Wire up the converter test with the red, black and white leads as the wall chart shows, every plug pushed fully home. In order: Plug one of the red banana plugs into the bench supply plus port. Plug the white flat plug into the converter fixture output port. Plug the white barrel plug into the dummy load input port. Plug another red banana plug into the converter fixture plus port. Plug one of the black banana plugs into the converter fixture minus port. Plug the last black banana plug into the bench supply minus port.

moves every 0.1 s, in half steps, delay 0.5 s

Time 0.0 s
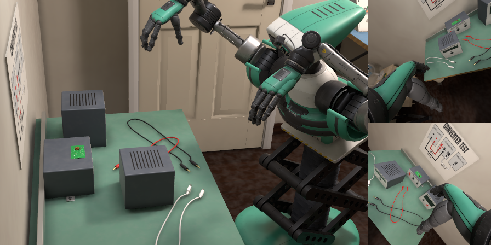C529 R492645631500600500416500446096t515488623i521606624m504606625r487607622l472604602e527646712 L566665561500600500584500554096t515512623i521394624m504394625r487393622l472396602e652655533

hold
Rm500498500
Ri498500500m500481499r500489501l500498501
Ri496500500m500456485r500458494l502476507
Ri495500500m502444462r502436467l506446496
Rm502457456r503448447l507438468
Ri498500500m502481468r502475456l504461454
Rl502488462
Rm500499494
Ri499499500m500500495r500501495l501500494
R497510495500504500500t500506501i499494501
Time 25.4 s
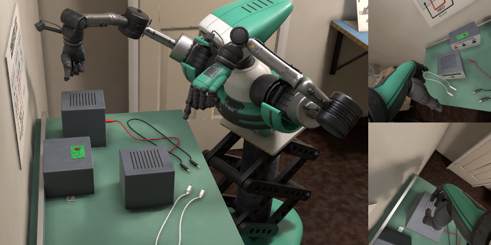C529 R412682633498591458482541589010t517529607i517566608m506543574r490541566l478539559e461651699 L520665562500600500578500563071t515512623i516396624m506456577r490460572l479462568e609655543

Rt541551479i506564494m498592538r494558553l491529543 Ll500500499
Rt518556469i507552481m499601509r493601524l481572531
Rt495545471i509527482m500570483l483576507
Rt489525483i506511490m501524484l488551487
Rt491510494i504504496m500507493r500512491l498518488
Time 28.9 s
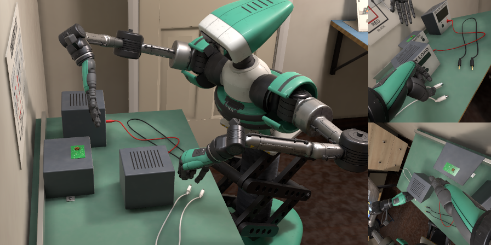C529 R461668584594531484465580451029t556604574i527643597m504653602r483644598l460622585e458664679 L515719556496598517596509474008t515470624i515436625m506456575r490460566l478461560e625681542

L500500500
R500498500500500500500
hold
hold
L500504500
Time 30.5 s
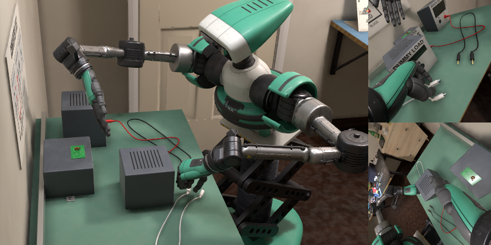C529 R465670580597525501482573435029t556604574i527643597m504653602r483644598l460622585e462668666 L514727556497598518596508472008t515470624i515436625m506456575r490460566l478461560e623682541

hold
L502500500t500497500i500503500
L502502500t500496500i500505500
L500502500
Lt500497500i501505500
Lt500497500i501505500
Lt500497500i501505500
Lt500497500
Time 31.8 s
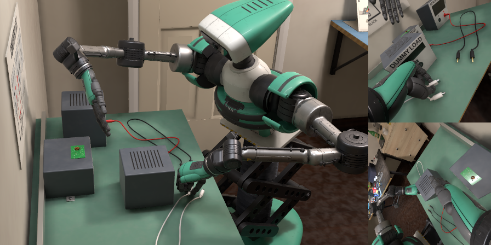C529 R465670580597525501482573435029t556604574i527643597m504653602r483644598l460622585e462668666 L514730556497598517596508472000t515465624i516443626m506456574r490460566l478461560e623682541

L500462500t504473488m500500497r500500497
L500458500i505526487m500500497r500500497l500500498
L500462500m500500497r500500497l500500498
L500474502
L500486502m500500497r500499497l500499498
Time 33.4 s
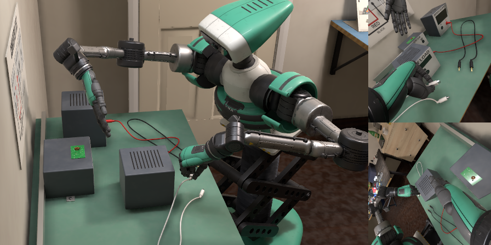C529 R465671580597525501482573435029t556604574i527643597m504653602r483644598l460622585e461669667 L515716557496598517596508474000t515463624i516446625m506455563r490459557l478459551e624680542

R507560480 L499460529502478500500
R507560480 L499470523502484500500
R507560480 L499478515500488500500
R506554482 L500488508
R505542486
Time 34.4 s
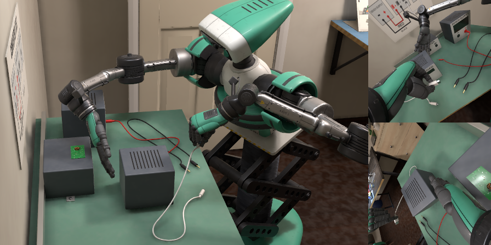C529 R469700570597525502482574435029t556604574i527643597m504653602r483644598l460622585e462682663 L519697570490598515599509510000t515463624i516446625m506455563r490457556l478458550e628676544

R524498506
R524498506
R524500506
R529500507e492496516
R533500508i500499501m500499502r499499502 Lt506473488i505525487
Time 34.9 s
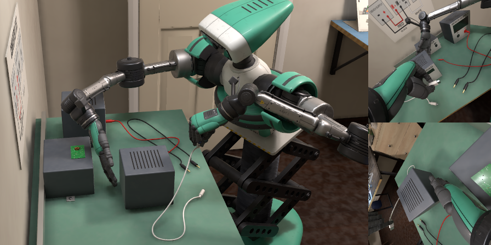C529 R471705569597525502482573435029t556604574i527643597m504653602r483644598l460622585e462684663 L519697570490598515599509510000t515463624i516446625m506455563r490457556l478458550e628676544

R537498507m500496506r499498503
R543498508i499495506r498496505l500501500
R548500509i499496505m499493509r498496505l501501500
R552500510i499495506m499494508r498495507l501499502
R552500510t500498503i499493509m499493509r498494507l501499501
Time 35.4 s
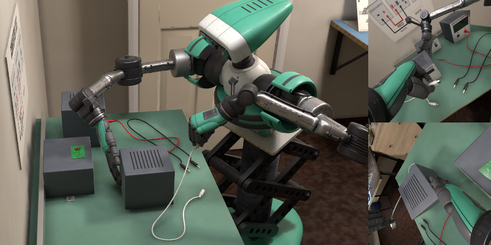C529 R476705570596527500480573434032t556604574i527646594m505656597r483647594l460622585e459684668 L519697570490598515599508510000t515463624i516446625m506455563r490457556l478458550e628676543

R551500508i499491511m499492510r498493508
R549500506504488491500i499490512m499491511r498493509l502499502
R545498505t501497504m499490512r499492510l502498502
Rt500497505i500491510m500490512r499491510
R534500504t500498504i500491511m500489513r499490510l500499500
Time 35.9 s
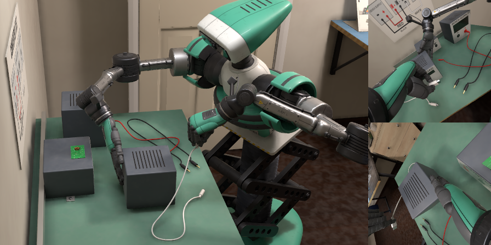C529 R479705571596529496476572435033t555606572i527648590m505659595r483650591l459624583e457683673 L518697570490598515599508510000t515463624i516446625m506455563r490457556l478458550e627676543

Rt499498503i500491510m501489512l499501499
Rt500499502i501491510m501489511r500492507
Rt501499501i501490510m501490511
Rt500500501m502488511r501493506
Rt501500500i501491510r501495505 L506496501
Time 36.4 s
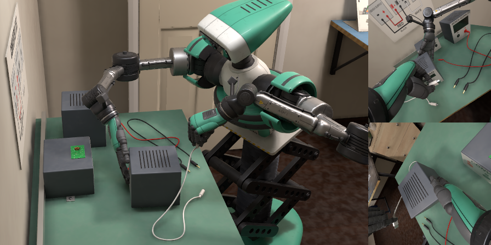C529 R483705572595529496475572435032t554604574i526646593m503657598r481647596l461622586e457683675 L519697570490598515599508510000t515463624i516446625m506455563r490457556l478458550e628676544

Rt501501498i502491509m502489511r502496505 L509496502
Rm502489511 L507496502500500500500
Rt500501499m502489511r502497504
Rt500501499m502490510r502498503
Rt501500499
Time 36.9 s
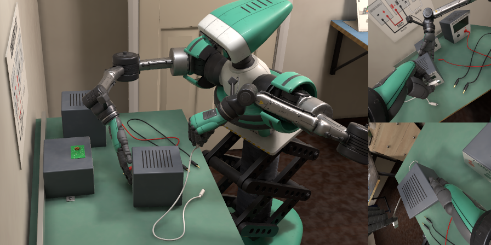C529 R483706572596529497476572435031t555603577i526644596m503654602r481642599l460623585e457684674 L519697570490598515599508510000t515463624i516446625m506455563r490457556l478458550e628676544

R527496502t500500499i501493507m502491509
R530496503r501499500
R532496504t499500500m502491509
R534496504i501493507r501499500
hold
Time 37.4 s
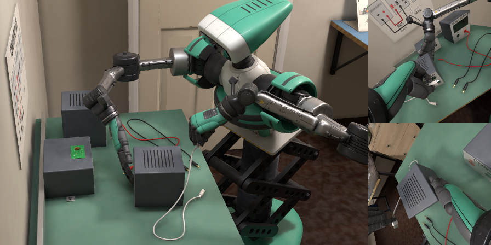C529 R484706572596529497476573436029t556603575i526642598m504652603r482642601l460623585e457684674 L519697570490598515599508510000t515463624i516446625m506455563r490457556l478458550e628676544

Rr501498502
R518498500
R499498496
R478490495
R462472497r500503498
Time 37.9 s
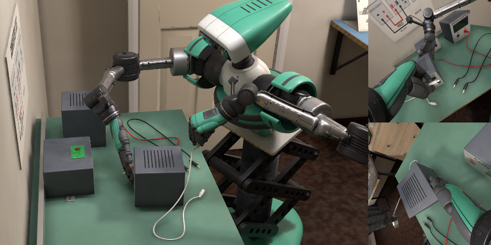C529 R485706572596529497476573436030t556604574i527644596m504654602r482643599l460623585e457683675 L519697570491598515599508510000t515463624i516446625m506455563r490457556l478458550e628676544

R458450504m501494505r499503497 L502498500
R469428516i500505495m499505495r499503497
R482414525i499507493m499508492
R489410530m499509491
R489410530e501456512
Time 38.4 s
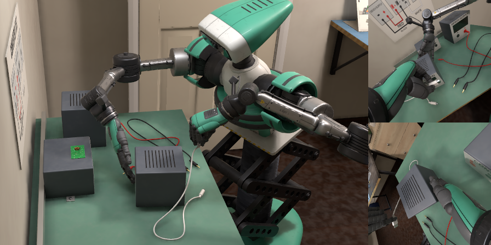C529 R483705572596527500479574436025t556604574i527639602m505648607r483641601l460623585e458684672 L520697570490598515599508510000t515463624i516446625m506455563r490457556l478458550e628676544

R489410530i500501499
R484418537502498508500
R471440550505498521500
R462462561510498533500
R459484566512498538500
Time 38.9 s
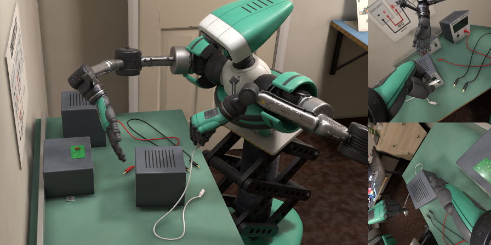C529 R475686576597526501481574435028t556604574i527642598m505651604r482645597l460623585e458677671 L520696570490598515599508510000t515463624i516446625m506455563r490457556l478458550e628676544

R459496568513498542500
R457502568513496544500
R457502566515496546500e504470542
R459502566515496546500e504472542
R459502566513498544500e504476549
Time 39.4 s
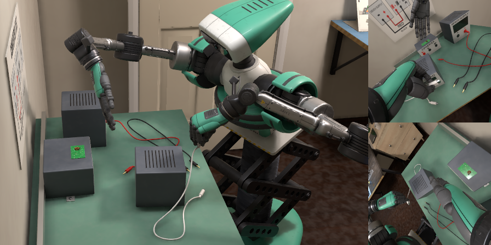C529 R468669588592539503471573438029t555604574i527643597m505653602r482645597l460623585e459665676 L520696570490598515599508510000t515463624i516446625m506455563r490457556l478458550e628676544

R459504566513498544500
R463504561513496542500
R469504551511496536500
R475502541509498527500
R482502529507500519500
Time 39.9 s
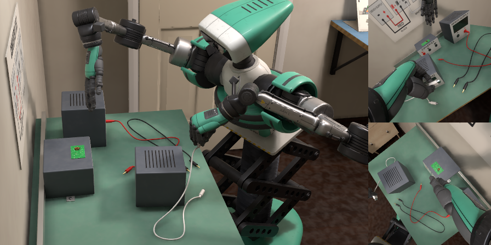C529 R456670606569571512444563446029t555604574i527643597m505653602r482645597l460623585e459657688 L520696570490598515599508510000t515463624i516446625m506455563r490457556l478458550e628676544

R490500519505498513500
hold
R500500502500500502500
R500500500
hold
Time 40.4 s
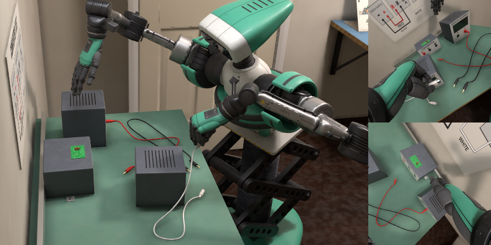C529 R446672621543588520427547450029t555604574i527643597m505653602r482645597l460623585e460654700 L520696570490598515599508510000t515463624i516446625m506455563r490457556l478458550e628676544

L496502507501498496500
L487506522501496489500
Re500500498 L474510537503492481500e439468480
L465514552505490472500e412454478
L460518562506488468500
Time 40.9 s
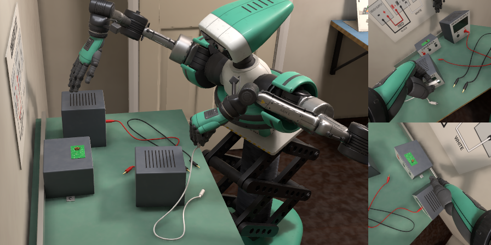C529 R444672624535591523424542451029t555604574i527643597m505653602r482645597l460623585e460654701 L520696570490598515599508510000t515463624i516446625m506455563r490457556l478458550e628676544

L453522567508486465500
L451522568508484465500
L450520564510480465500
L450520556511474468500e392470523
L452518547510470475500e411480524
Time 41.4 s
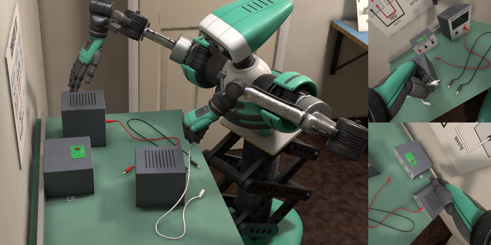C529 R444672624535591523424542451029t555604574i527643597m505653602r482645597l460623585e460654701 L515699578503598517599494515000t515463624i516446625m506455563r490457556l478458550e615670540

L453516536512468481500e430488524
L457514527513466485500
L457512519511462487500
L458510514510460489500
L460510514510462489500
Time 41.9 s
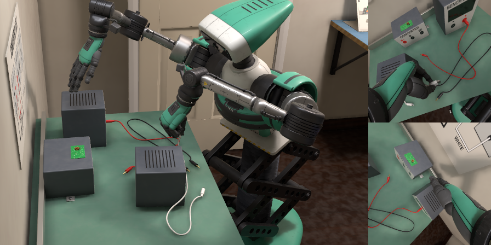C529 R444672624535591523424542451029t555604574i527643597m505653602r482645597l460623585e460654701 L503705595530591529587461530000t515463624i516446625m506455563r490457556l478458550e583661541

L462510513510462491500
L462510512510460491500
L460510512510460491500e467500518
Re502496501 L457510509512462491500e469500518
L453506501516464490500
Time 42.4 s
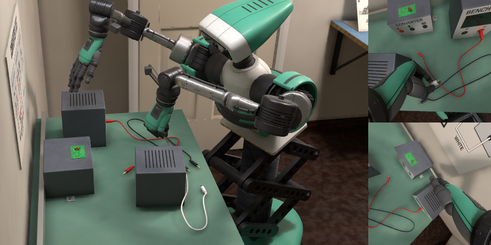C529 R444672624535591523424542451029t555604574i527643597m505653602r482645597l460623585e460654701 L491708603531582548566445551000t515463624i516446625m506455563r490457556l478458550e567659547

L449500492518464489500
L444498481522466490500
L437494470527468491500
L432492459529472493500
L435492454530474495500
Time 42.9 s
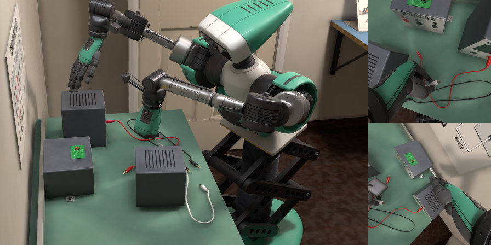C529 R444672624535591523424542451029t555604574i527643597m505653602r482645597l460623585e460654701 L481711607519575563542436564000t515463624i516446625m506455563r490457556l478458550e559660551

L441496455532474496500t506473487i505524488e473528517
L453504458533474498500
L464512462533474500500
L475524467533476500500
L484532469533474502500
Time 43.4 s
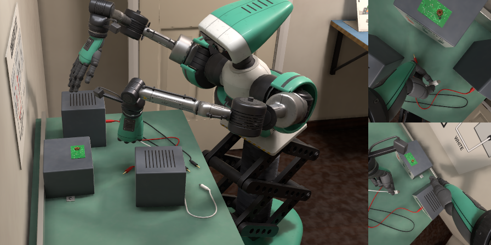C529 R444672624535591523424542451029t555604574i527643597m505653602r482645597l460623585e460653701 L463710602501557582513418556000t515463624i516446625m506455563r490457556l478458550e550667556

L491536473532476503500
L497530480527480502500
L499524486521484501500
L500518490515488501500t503474488i505526487
L499510494508492500500
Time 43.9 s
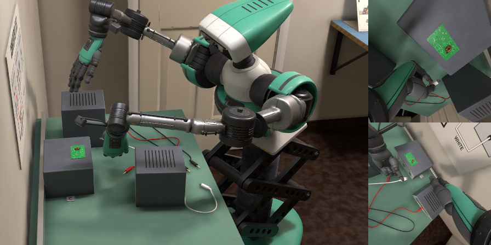C529 R444672624535591523424542451029t555604574i527643597m505653602r482645597l460623585e461653702 L450711592482529594500405530000t517462623i516445625m506455563r490457556l478458550e546676557

L500504498504496501500
L500500500
hold
hold
hold
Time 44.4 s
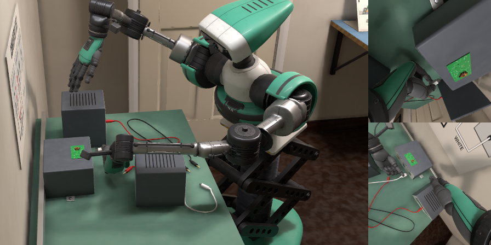C529 R444672624535591523424542451029t555604574i527643597m505653602r482645597l460623585e461653702 L448718587466508594498400507000t517462623i516445625m506455563r490457556l478458550e551687553

hold
L498500500
L496502501
hold
hold
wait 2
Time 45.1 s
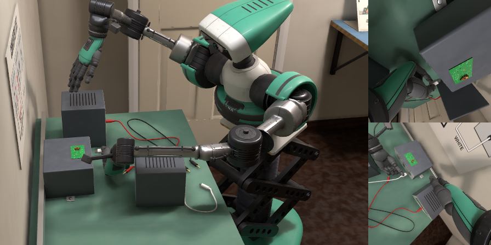C529 R444672624535591523424542451029t555604574i527643597m505653602r482645597l460623585e461653702 L448718586464506593498400505000t517462623i517445625m506455563r490457556l478458550e551688552

hold
Lt502474488
L500500502
L499506504
L497512505499500502500
L497516505499500504500
L497514505499498504500
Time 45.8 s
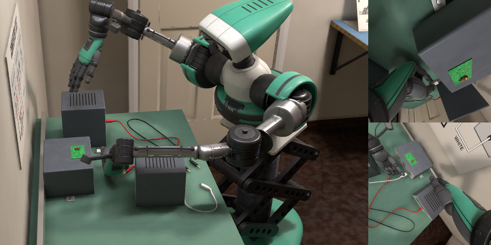C529 R444672624535591523424542451029t555604574i527643597m505653602r482645597l460623585e461653702 L447719586464506593498400505000t517462623i517445625m506455563r490457556l478458550e551688553

L497510505
L499506502
L499504502500500502500
hold
hold
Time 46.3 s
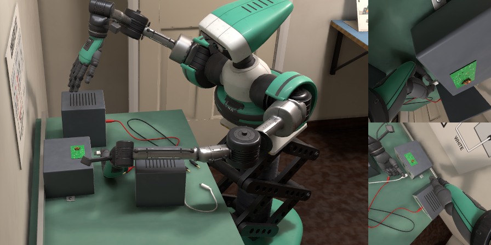C529 R444672624535591523424542451029t555604574i527643597m505653602r482645597l460623585e461653702 L447722587464505593500400506000t516462623i517445625m506455563r490457556l478458550e551689553

hold
hold
hold
L498496499
L495494497
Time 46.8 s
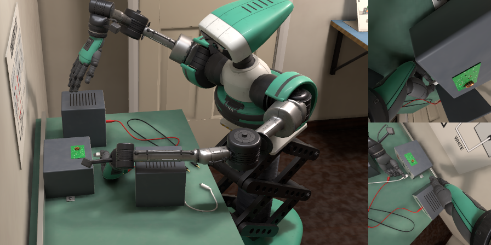C529 R444672624535591523424542451029t555604574i527643597m505653602r482645597l460623585e461653702 L446723588463505593501400506000t516462623i517445625m506455563r490457556l478458550e551690553

L496494499
L494498499
L494498499t502475489i505527487
L494500499
L494500499499500502500
L494500499499500504500
L491498498499498504500
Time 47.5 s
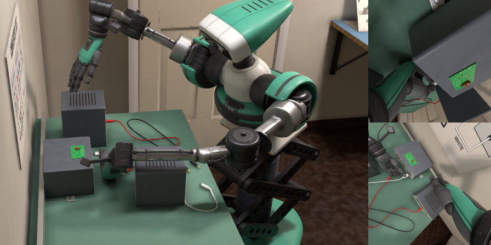C529 R444672624535591523424542451029t555604574i527643597m505653602r482645597l460623585e461653702 L446722588463505593501400506000t516462623i517445625m506455563r490457556l478458550e550690554

L489496499499498504500
L491496498
hold
Lt507477490i506529485
hold
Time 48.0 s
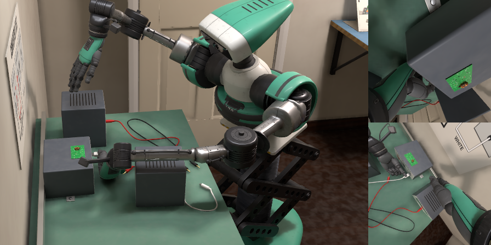C529 R444672624535591523424542451029t555604574i527643597m505653602r482645597l460623585e461653702 L444722587464505593503400506000t514462623i516445626m506455563r490457556l478458550e549690555

Lt510476490i506527486
hold
hold
L502498501
L509498502501500498500t511475489i505526487
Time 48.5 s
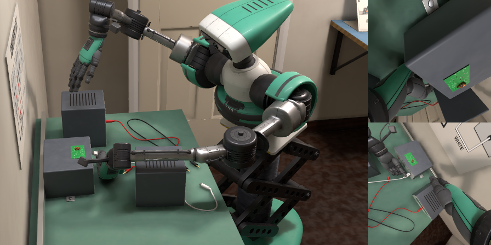C529 R444672624535591523424542451029t555604574i527643597m505653602r482645597l460623585e461653702 L443722587463505593504400507000t510461623i516445626m506455563r490457556l478458550e548690555

L513498501501500496500e508492492
L513500503501500496500e510490489
L511498503e508496492
L509500502500502498500t511474489
hold
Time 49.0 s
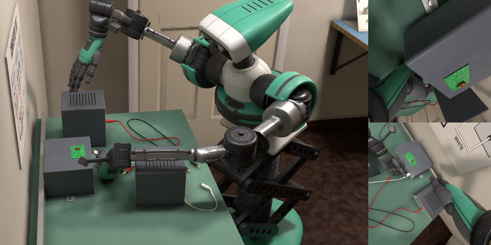C529 R444672624535591523424542451029t555604574i527643597m505653602r482645597l460623585e461653702 L444722587463505593504400507000t511462623i516446625m506455563r490457556l478458550e549690555

L502500501
hold
hold
hold
hold
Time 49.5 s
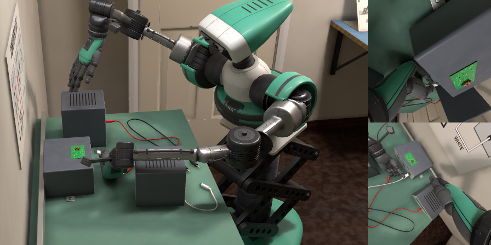C529 R444672624535591523424542451029t555604574i527643597m505653602r482645597l460623585e461653702 L446722588464505593501400506000t512462623i517445625m506455563r490457556l478458550e551689553

hold
L498500500503500495500
L496502499503502489500
L496502499503504487500
L496500499503506487500
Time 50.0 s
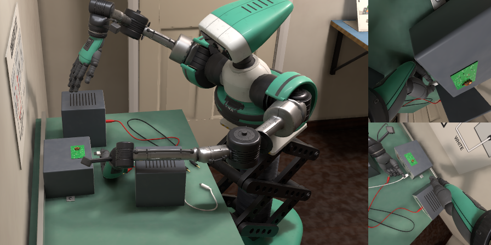C529 R444672624535591523424542451029t555604574i527643597m505653602r482645597l460623585e461653702 L446722588464505593501400506000t515463624i517445625m506455563r490457556l478458550e551689553

L496500501503504489500
L496500501502502491500
L498500500501502496500
hold
hold
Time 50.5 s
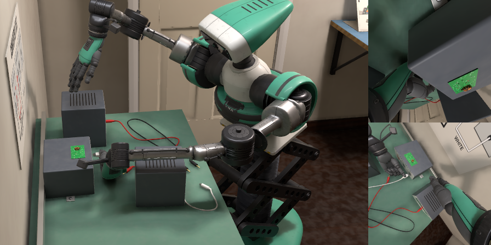C529 R444672624535591523424542451029t555604574i527643597m505653602r482645597l460623585e461653702 L446723588466506594493400504000t515463624i517445625m506455563r490457556l478458550e547689556

hold
hold
hold
hold
L501500498t509473487i505525487
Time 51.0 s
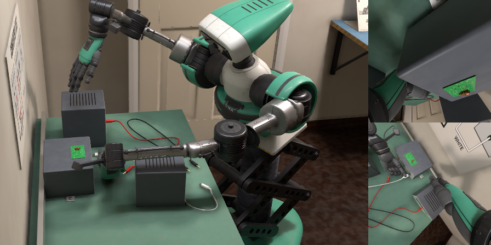C529 R444672624535591523424542451029t555604574i527643597m505653602r482645597l460623585e461653702 L445723588468506595488401503000t515463624i517445625m506455563r490457556l478458550e542689561

hold
hold
Lt505474488
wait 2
Lt500475489
Lt500477490i505524489
L500498502499498502500t499479491i504522490
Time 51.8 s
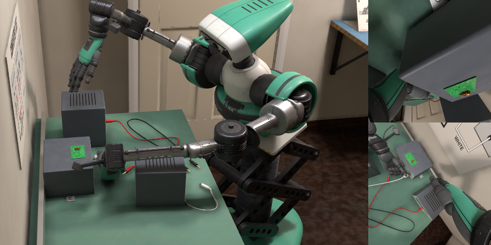C529 R444672624535591523424542451029t555604574i527643597m505653602r482645597l460623585e461653702 L445723587468506595488401503000t521462624i516445625m506455563r490457556l478458550e542689561

L502496501498498507500t499481492i504520491
L504496501497498511500t499483494i503519492
L505498503498496515500t499484494i503518492
L505498503498496515500t500485494
L505496503497496511500
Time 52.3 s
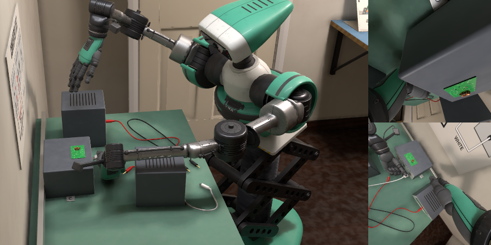C529 R444672624535591523424542451029t555604574i527643597m505653602r482645597l460623585e461653702 L445723587468506595488401503000t520462624i516445626m506455563r490457556l478458550e542689561

L502496501498498509500i503516494
L502498501499498506500t503485495
Li503515494
hold
hold
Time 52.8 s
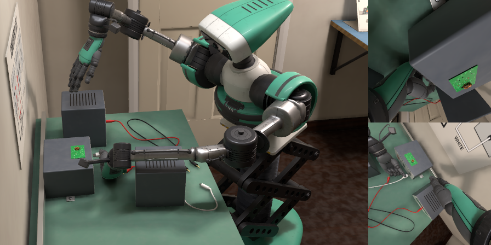C529 R444672624535591523424542451029t555604574i527643597m505653602r482645597l460623585e461653702 L446723588465505593499400505000t516463624i516445625m506455563r490457556l478458550e549690555

hold
hold
L499500502
L497502503
L496502501
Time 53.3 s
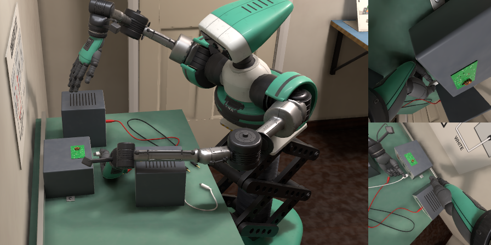C529 R444672624535591523424542451029t555604574i527643597m505653602r482645597l460623585e461653702 L446722588463505593503400506000t516463624i517445626m506455563r490457556l478458550e551690553

L496502499
L496500499
hold
L496498499
L496498499
L496498499
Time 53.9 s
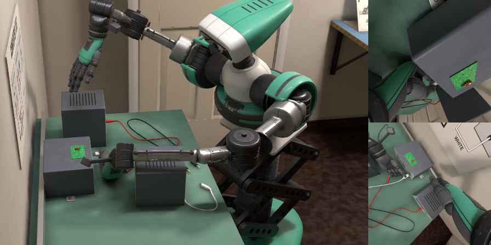C529 R444672624535591523424542451029t555604574i527643597m505653602r482645597l460623585e461653702 L445723588463505593503400506000t516464624i518445626m506455563r490457556l478458550e551690553

L496498499
L496498499
L495498497
hold
hold
